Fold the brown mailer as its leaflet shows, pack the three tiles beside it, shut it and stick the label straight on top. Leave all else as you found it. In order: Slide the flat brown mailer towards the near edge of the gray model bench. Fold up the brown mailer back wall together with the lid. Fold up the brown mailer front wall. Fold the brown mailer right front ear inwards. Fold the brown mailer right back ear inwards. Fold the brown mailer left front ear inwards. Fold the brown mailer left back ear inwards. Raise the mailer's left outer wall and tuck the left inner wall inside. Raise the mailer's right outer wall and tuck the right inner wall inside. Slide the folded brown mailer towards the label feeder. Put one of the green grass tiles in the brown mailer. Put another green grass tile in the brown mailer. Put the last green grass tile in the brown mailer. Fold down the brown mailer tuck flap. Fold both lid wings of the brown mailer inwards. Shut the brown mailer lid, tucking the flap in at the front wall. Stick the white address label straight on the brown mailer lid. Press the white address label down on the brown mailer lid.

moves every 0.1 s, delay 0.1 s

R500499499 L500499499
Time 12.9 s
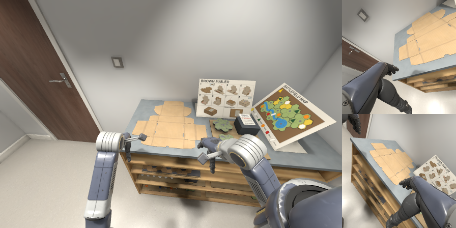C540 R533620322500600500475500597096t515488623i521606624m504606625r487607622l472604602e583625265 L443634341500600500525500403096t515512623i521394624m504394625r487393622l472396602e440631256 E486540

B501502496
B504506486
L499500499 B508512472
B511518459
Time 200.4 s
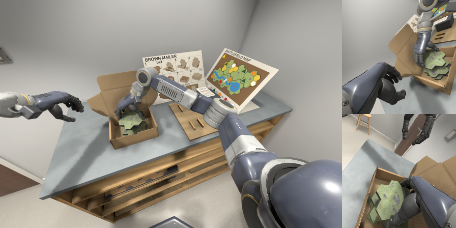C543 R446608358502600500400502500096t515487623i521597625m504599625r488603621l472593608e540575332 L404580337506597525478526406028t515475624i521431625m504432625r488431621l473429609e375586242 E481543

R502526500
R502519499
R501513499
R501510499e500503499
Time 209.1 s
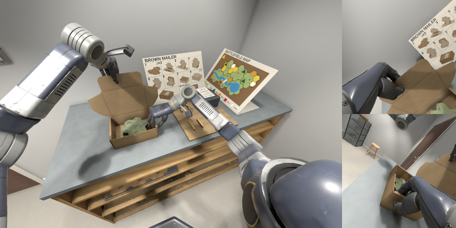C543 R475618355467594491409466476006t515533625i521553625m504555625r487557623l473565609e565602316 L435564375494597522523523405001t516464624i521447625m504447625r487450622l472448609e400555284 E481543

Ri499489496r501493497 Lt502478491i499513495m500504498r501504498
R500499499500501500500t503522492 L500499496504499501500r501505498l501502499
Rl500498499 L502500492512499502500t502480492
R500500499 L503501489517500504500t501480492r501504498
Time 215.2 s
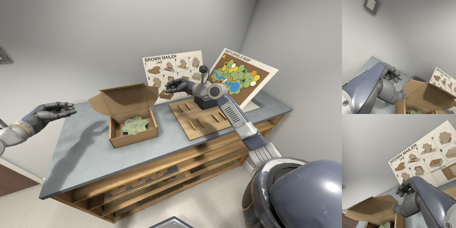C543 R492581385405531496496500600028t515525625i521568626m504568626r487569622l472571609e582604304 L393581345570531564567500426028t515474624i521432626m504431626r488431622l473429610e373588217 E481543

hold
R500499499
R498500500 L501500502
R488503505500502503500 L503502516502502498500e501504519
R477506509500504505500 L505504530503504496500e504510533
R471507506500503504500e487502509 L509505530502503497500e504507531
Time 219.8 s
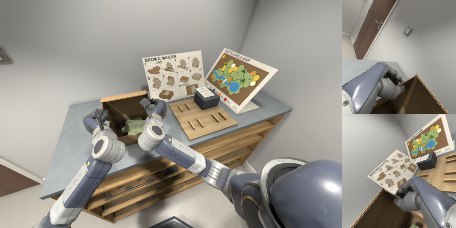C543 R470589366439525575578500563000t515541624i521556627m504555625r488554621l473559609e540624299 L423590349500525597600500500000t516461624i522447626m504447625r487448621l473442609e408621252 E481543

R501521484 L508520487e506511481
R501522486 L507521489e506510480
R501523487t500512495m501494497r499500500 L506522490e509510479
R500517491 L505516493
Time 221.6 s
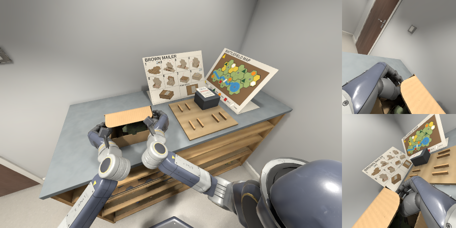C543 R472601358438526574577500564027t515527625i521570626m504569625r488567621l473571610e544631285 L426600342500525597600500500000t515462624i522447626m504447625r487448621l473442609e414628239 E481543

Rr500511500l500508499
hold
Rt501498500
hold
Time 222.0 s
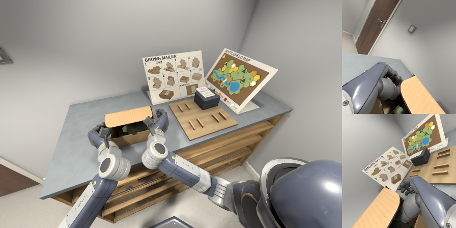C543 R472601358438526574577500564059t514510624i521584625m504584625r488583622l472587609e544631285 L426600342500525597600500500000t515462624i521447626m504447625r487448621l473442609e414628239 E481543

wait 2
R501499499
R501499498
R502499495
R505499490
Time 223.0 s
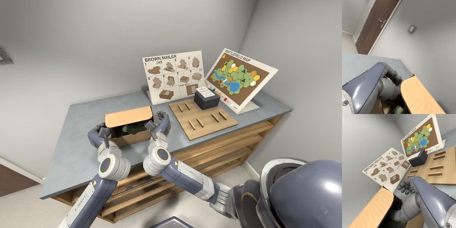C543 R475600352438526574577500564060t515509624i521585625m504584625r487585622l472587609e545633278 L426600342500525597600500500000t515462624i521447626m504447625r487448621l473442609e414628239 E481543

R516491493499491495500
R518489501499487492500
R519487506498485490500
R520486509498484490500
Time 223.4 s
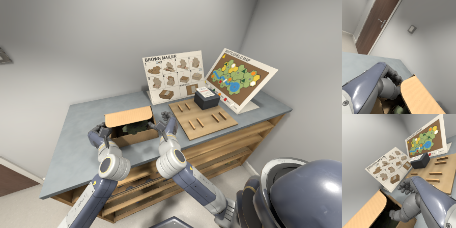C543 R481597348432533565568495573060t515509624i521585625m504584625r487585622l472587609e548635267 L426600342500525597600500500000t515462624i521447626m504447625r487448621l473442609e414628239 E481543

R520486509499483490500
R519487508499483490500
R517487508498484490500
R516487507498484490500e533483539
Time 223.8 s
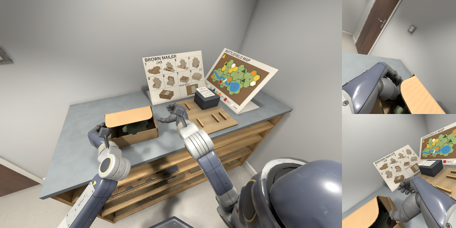C543 R490591352424545546546488588060t515509624i521585625m504584625r487585622l472587609e553634272 L426600342500525597600500500000t515462624i521447626m504447625r487448621l473442609e414628239 E481543

R512487506499484489500
R503488503501487487500
R494488501503490485500
R489488500504491484500 Li499512495m500502499
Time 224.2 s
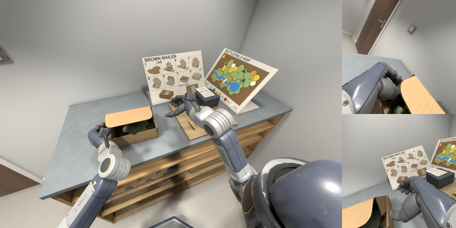C543 R494586354424559529523483596060t515509624i521585625m504584625r487585622l472587609e565625289 L426600342500525597600500500000t515462624i521447626m504447625r487448621l473442609e414628239 E481543

R488488500505491484500
R488488500505491484500
R488489500505491484500e504467533
R488489499505491484500e502466530
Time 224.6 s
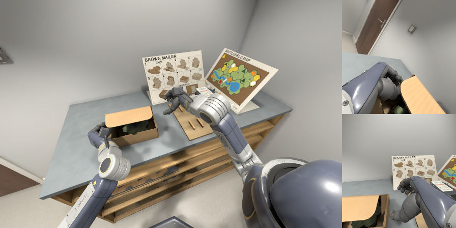C543 R490582354438574524504473596060t515509624i521585625m504584625r487585622l472587609e569613305 L426600342500525597600500500000t515462624i522448626m504447625r487448621l473442609e414628239 E481543

R488489499505492484500
R487488500505492484500
R487489499505491484500
R487489499505491484500
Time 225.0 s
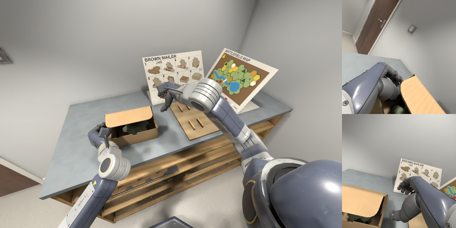C543 R485577354455586523484467593060t515509624i521585625m504584625r487585622l472587609e568598318 L426601342500525597600500500000t515462624i522448626m504447625r487448621l473442609e414628239 E481543

R487489499505491484500
R487489499505491484500
R485491498504492485500e487468515
R477495495502493488500 Lt501487495
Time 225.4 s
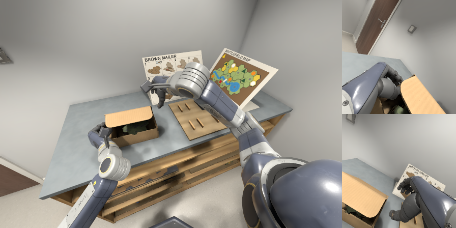C543 R480573354474593525463467587060t515509624i521585625m504584625r487585622l472587609e563584326 L426601342500525597600500500000t515462624i522448626m504447625r487448621l473442609e414628239 E481543

R468499491501494491500
R458505487499495495500
R455509485497496498500
R462512486497496499500e471496503
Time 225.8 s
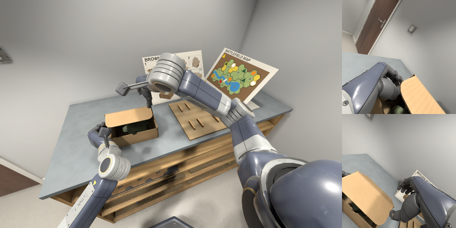C543 R467573351486596524450472582060t515509624i521585625m504584625r487585622l472587609e551574331 L426600342500525597600500500000t515462624i522448626m504447625r487448621l473442609e414628239 E481543

R473516490498497499500
R486520494
R496520497
R500512499
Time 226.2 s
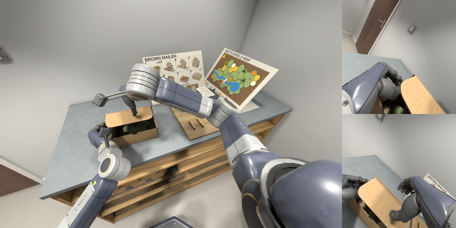C543 R454580347487597520446476581060t515509624i521585625m504584625r487585622l472587609e542575332 L426600342500525597600500500000t515462624i522448626m504448625r487448621l473442609e414628239 E481543

hold
hold
hold
hold
hold
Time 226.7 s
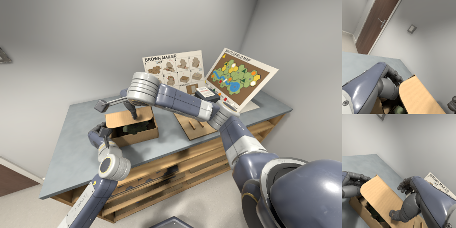C543 R454583347487597520446476581060t515509624i521585625m504584625r487585622l472587609e542577332 L426600342500525597600500500000t515462624i522448626m504448625r487448621l473442609e414628239 E481543

R501500500t499500500
hold
Lm500501500
hold
Rt499501500
Le503501499
Le514506495
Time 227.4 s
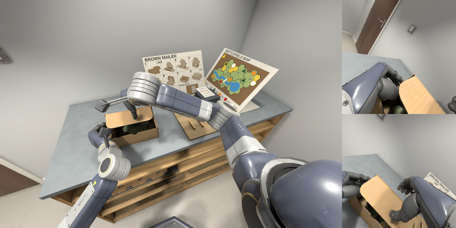C543 R454583347487597520446476581060t515509624i521585625m504584625r487585622l472587609e542577332 L426600342500525597600500500000t515462624i522448626m504447625r487448621l473442609e414628239 E481543

Le523509491
Rt500501500 Le525509491
Le524508492
Le522507494
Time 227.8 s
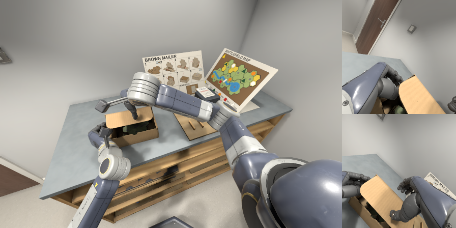C543 R454584347487597520446476581060t514509624i521585625m504584625r487585622l472587609e543578331 L426601342500525597600500500000t515462624i522448626m504447625r487448621l473442609e422632236 E481543

L500501499e519505495
Le517503495
Le515502496
hold
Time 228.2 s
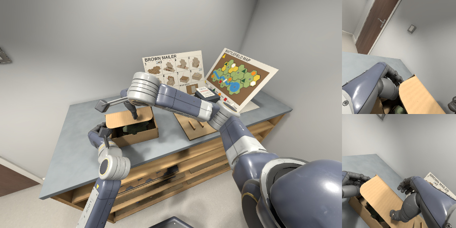C543 R454583347487597520446476581060t515509624i521585625m504584625r487585622l472587609e542578331 L426601342501525597600500499000t516462624i522448626m504447625r487448621l473442609e431634233 E481543

Rt501500500
L500501499499500500500
hold
hold
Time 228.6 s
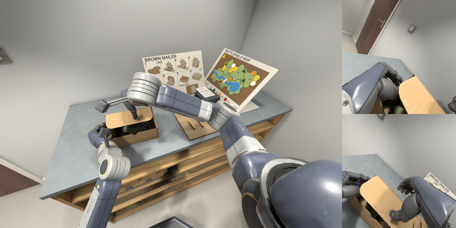C543 R454583347487597520446476581060t515509624i521585625m504584625r487585622l472587609e542578331 L426601342500526597600500500000t516462624i522448626m504447625r487448621l473442609e432635233 E481543

Lt501492498i498507497
Lt500499500i500501500m500501500
Lt500501500i500499500m500499500r500499500l500499500
Lt500502500i501497500m500497500r500497500l500497500
Lt500503500i501495501m500495500r500495500l500495500
Lt500506500i500491500m500492500r500492500l500493500
Lt499514500i500483500m500486500r500486501l499487501
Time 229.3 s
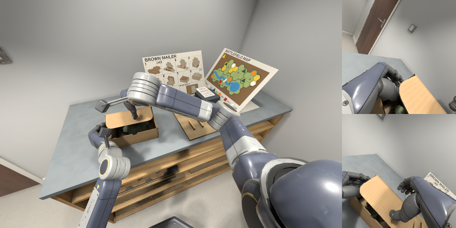C543 R454583347487597520446476581060t515509624i521585625m504584625r487585622l472587609e543578331 L426601342501526597600500499007t516466625i523444626m504444625r487445621l473438609e433635233 E481543

Lt499515500i499486500r500483501l499485500
Lt499511500i499488500m500487500l500490500
Rt499500500 Lr500492500
Li499497499
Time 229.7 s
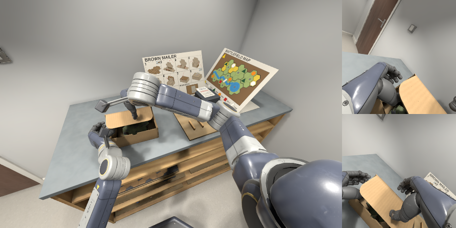C543 R454583347487597520446476581060t515509624i521585625m504584625r487585622l472587609e542578331 L426601342501526597600500499036t515480625i522428626m504429625r487428622l472423609e433635233 E481543

Lr500498500
hold
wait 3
L501499498
L501499497
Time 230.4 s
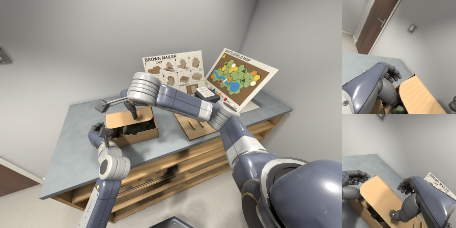C543 R454583347487597520446476581060t515509624i521585625m504584625r487585622l472587609e542578331 L426601342501526597600500499040t515481625i521426625m504426625r487425622l473423609e433635233 E481543

L502499495
Rt500499500 L503498490
L504497484
L505497479
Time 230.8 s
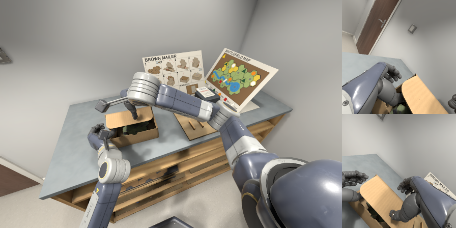C543 R454583347487597520446476581060t515509624i521585625m504584625r487585622l472587609e542578331 L427601338501526597600500499040t515481625i521426625m504426625r487425622l473423609e434635231 E481543

L504497477500501500500
L499495480500505500500
L490495485498509500500
Rt500501500 L480495490497513501500
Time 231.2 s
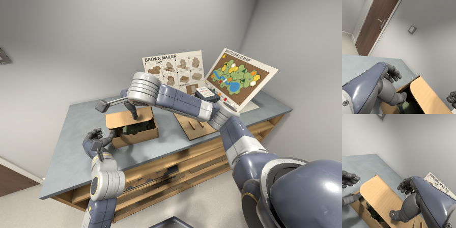C543 R454583347487597520446476581060t515509624i521585625m504584625r487585622l472587609e542578331 L427599330506527596600500494040t515481625i521426625m504426625r487425622l473423609e439636221 E481543

L475493494497516501500
L474492495498516501500
L475492495498517501500
L475492496498517501500
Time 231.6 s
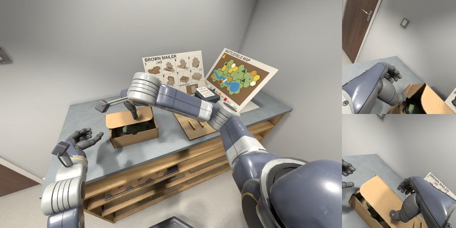C543 R454583347487597520446476581060t515509624i521585625m504584625r487585622l472587609e542578332 L417597327527531591596500471040t515481625i521426625m504426625r487425622l473423609e444636217 E481543

L477493497498518501500
L483495499497518503500
L488496502497517506500
L493499504496517507500
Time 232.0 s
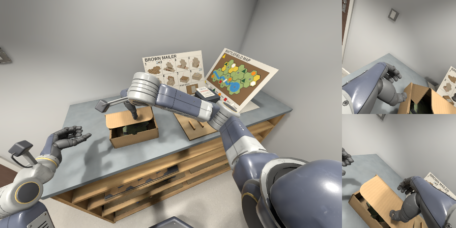C543 R454583347487597520446476581060t515509624i521585625m504584625r487585622l472587609e543578331 L409594326549536579585502447040t515481625i521426625m504426625r487425622l473423609e436636225 E481543

Rt501500500 L497501506496516508500
L498502507496516508500
L498502507496516508500
L498502506497515509500
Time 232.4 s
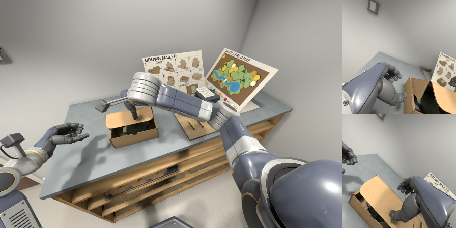C543 R454583347487597520446476581060t515509624i521585625m504584625r487585622l472587609e543578331 L407595328562547563568507427040t515481625i521426625m504426625r487425622l473423609e423633232 E481543

L498502507497515509500
Rt501501500 L498501507496515508500
L499501507496516508500
Rt500501500 L499502507497516508500
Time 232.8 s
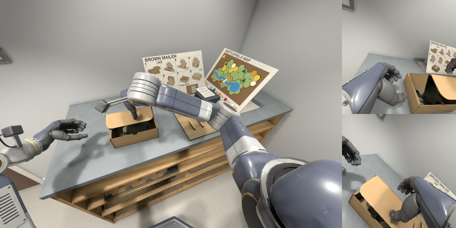C543 R454583347487597520446476581060t515509624i521585625m504584625r487585622l472587609e543578331 L406597331568559544548510413040t515481625i521426625m504426625r487425622l473423609e412628237 E481543

L498502507497515508500
L498501507496515509500
L499501507496515509500
L499502507497515509500
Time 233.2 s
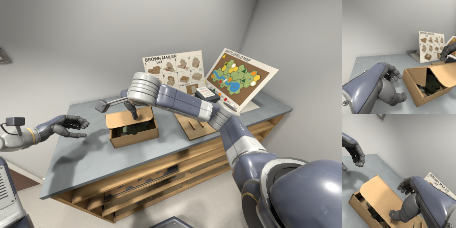C543 R454583347487597520446476581060t515509624i521585625m504584625r487585622l472587609e543578331 L405598334568570524524510403040t515481625i521426625m504426625r487425622l473423609e402620244 E481543

L500502507497515508500
L500502507496515508500
L500502507496515509500
L499502507497515509500
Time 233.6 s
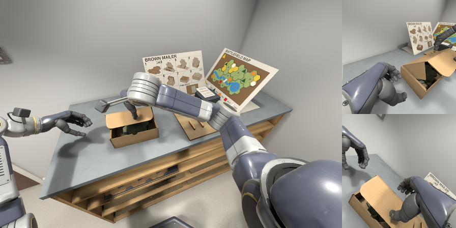C543 R454583347487597520446476581060t515509624i521585625m504584625r487585622l472587609e543577331 L404600336562579504499505400040t515481625i521426625m504426625r487425622l473423609e395611251 E481543

L500502507497516508500
L500502507496516508500
L500501506497514508500
L501500503498507505500
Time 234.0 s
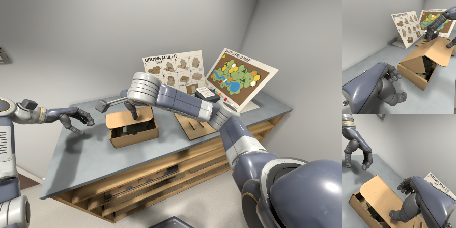C543 R454583347487597520446476581060t515509624i521585625m504584625r487585622l472587609e543577331 L403601339550585486475498403040t515481625i521426625m504426625r487425622l473423609e391601259 E481543

hold
hold
L500499499501500500500
hold
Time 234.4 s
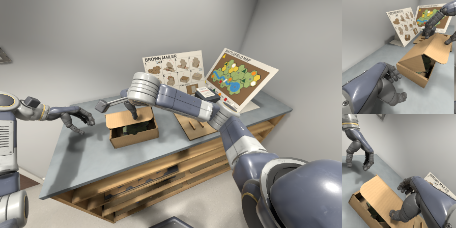C543 R454583346487597520446476581060t515510624i521585625m504584625r487585622l472587609e543577331 L403601339547587483472496404040t515481625i521426625m504426625r487425622l473423609e390598262 E481543

L501500499500500500500t506497500i500495500m500499500
Rt500499500 Lt531483497i501476499m500486503r500494501l499499500
Lt550461484i503455491m500462501r499477501l497490499
L501499499t547442467i504446480m500439490r497456494l493479495
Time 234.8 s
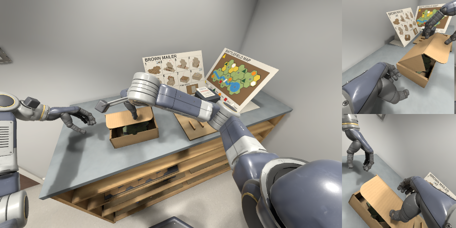C543 R454583346487597520446476581060t515509624i521585625m504584625r487585622l472587609e543577331 L403602339547587483471497404043t533473625i522412626m504418627r487422622l472423609e390598262 E481543

Lt519435456i504457475m500442480r496442480l490464484
Lt489447462i503475481m500457474r497459481l491467480
Lt487471478i502488489l494476482
Lt493490491i501494494r499491491
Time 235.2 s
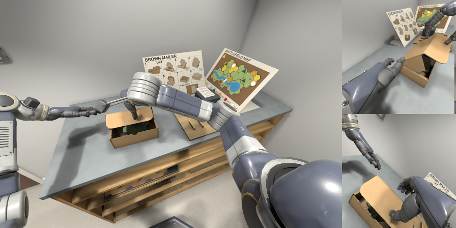C543 R454583346487597520446476581060t515509624i521585625m504584625r487585622l472587609e543577331 L403602339547587483471497404031t563402579i526360601m504351607r483364606l462385593e390598261 E481543

Lt496497498r499493493l499495495
L511503506498500499500
L526510518494501498500r500497497
L536514525491501497500r500499499
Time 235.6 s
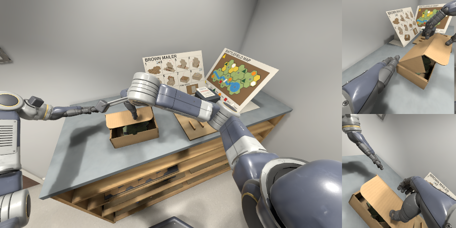C543 R454583347487597520446476581060t515509624i521585625m504584625r487585622l472587609e543577331 L406603341548585481471495404030t556397574i527356597m504347602r482356598l460378585e391598263 E481543

L539514527490501497500
Rt500501500 L538515525490500497500
Rt499501500 L536514524491500497500
L530512517493501497500e516488519
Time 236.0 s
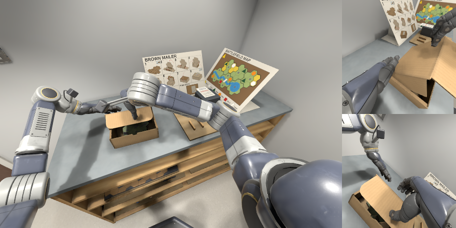C543 R454584346487597520446476581060t516509624i521585625m504584625r487585622l472587609e543577331 L423609353552579467469481407030t556396574i527356597m504346602r483355598l460378585e399594273 E481543

L522509508496502496500e511494510
R502504498 L513506497499502495500e505503502
R503510498500501500500 L506503489501503495500
R503514499500502500500 L501502488502502496500
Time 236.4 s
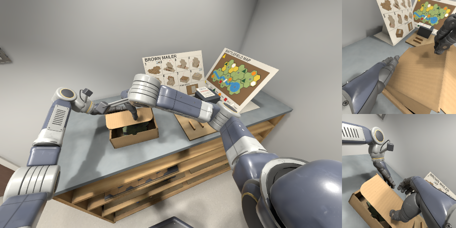C543 R455585346487597520446476581059t515510624i521585625m504584625r487585622l472587609e543578331 L431613355556573461465478409030t556396574i527356596m504346602r483355598l460378585e404592278 E481543

R501515501
R499515505
R498514508
R497513510501500500500i500499500
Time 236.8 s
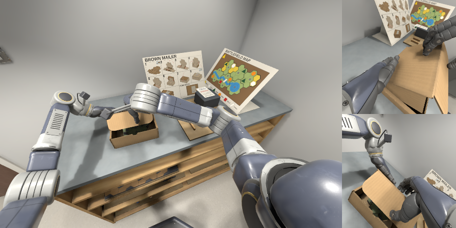C543 R455591348487597520448476582061t515509624i521585625m504584625r487585622l472587609e544582330 L431614353557572461463481409030t556396574i527356596m504346602r483355598l460378585e403595277 E481543

R497512511502500501500
R498508509
R499504505
Rt500502501 Li500501501
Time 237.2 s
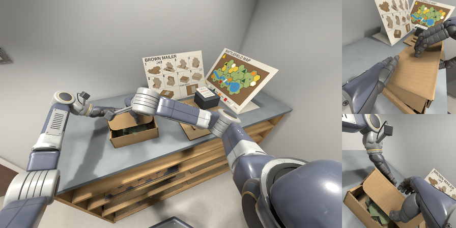C543 R453595352486597521448475582061t515508624i521584625m504584625r487585622l472587609e545585329 L431614353557572462463481409030t556396574i526356596m504346602r483355598l460378585e403595277 E481543

hold
Rt500503501 Li501502502
Rt500502500i500499500r500496500l500496500
Rt500506500i500496500m500498500r500494500l500494500
Rt501507499r500494500
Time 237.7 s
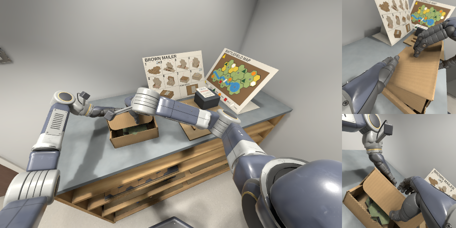C543 R453596352486597521448475582062t515508625i521584625m504584625r487585622l472586610e545585329 L431614353557572462463481409030t556396574i526356596m504346602r483355598l460378585e403595277 E481543

R501504499503500502500e506503499 L501499498i501502502
R502511498506500504500t500507500i500496500m500498500r500498500l500498500 Li501502503
R503515495507499505500t500507500i500495500m500497500r500497500l500497500
R503517493508499505500 L501499499500501500500
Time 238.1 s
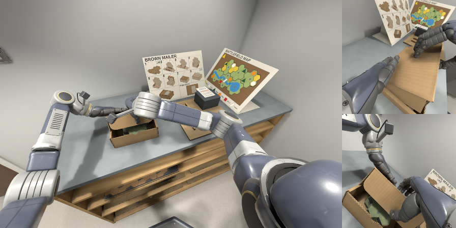C543 R453597352484595525449470580057t515510624i521583625m504582625r488579622l472581609e548587328 L431613353557572462463481409030t556396574i527356596m504346602r483355598l460378585e403595276 E481543

R503516493505500503500t500505500i500496500
R502514493t500503500i500497500m500499500 Li501502502
R501511496495500497500t500502500i500498500
R501508498489500493500m500499500
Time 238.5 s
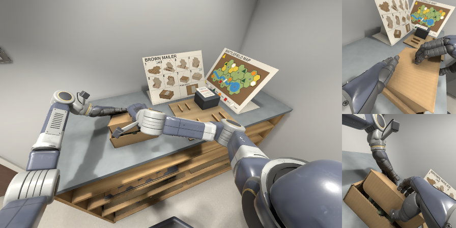C543 R454603350478592533450461577056t515510625i521581625m504581625r488576622l472578609e552594325 L431613353557572461463480409030t556396574i526356596m504346602r483355598l460378585e403594277 E481543

R500505499485500490500t499502500i500499500e486484509 Li501503503
R500504498484500489500t499503500m500499500e484482509
R500504498484500489500e483485507 Li502503504
R500506498484500490500m500499500e483486506
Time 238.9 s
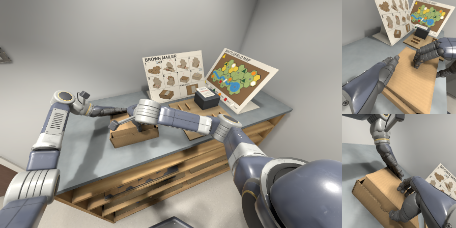C543 R455606348490598515447482583058t516508625i521581625m504582625r488576622l472578609e547589327 L431613353557572461463480409030t556396574i526356596m504346602r483355598l460378585e403594277 E481543

R500506499484500490500e484488505
R499507499484500490500i500499500
R499505499488499493500t500499499i500504500m500503500r500509500l500509500 Li500503503
Rt500499500 Li500501501
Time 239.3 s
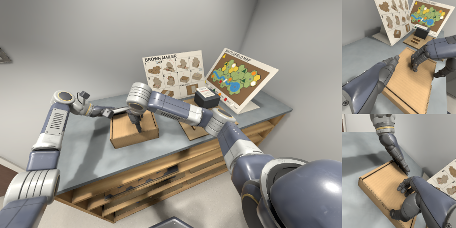C543 R455608348505600492446510584055t515511625i521581625m504581625r488576622l472578609e540584329 L431613353557572461463481409029t556396574i528358598m504346602r483355598l460378585e403595277 E481543

R501504497498500498500i500505501m500504501r500507500
Rt500499500i501505501m500504501 L500500499
Li500501500
R500495498499499499500m500503501 L497487500
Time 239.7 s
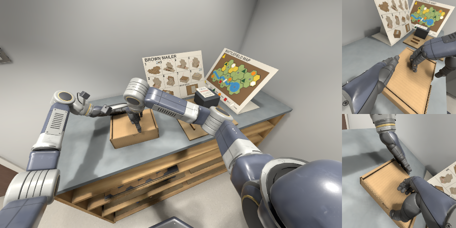C543 R455608347508599488447515583059t515510624i520583625m504584625r487585622l472587609e538583330 L431613353557572461463481409029t556396574i528357598m504346602r483355598l460378585e403595277 E481543

R500480496499498499500i501505500 L491466502i499501500
R499473491500494500500i500501500m500501500 L493453501i499499499
R499479485500489500500i500498499m500499499 L502451498
R500487482500485500500i500497500m500498499 L506459497504500500500i500498499
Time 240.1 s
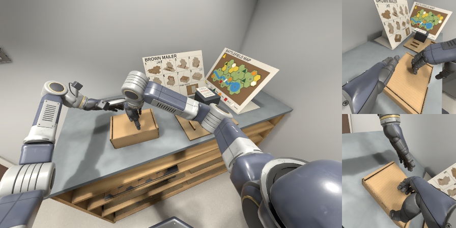C543 R455601345509599487443516581062t515509624i521587626m504586626r487585622l472587609e537579330 L429601353557572461463480409029t556396574i527358598m504346602r483355598l460378585e402588279 E481543

R499492481500483500500 L503470498510500501500
R498494481500483500500m500499500 L498482499514500501500
R498495480500484499500e501498501 L493491500517500501500e492512488
R499496479500484499500e501498501 L491496500519500501500e492515486
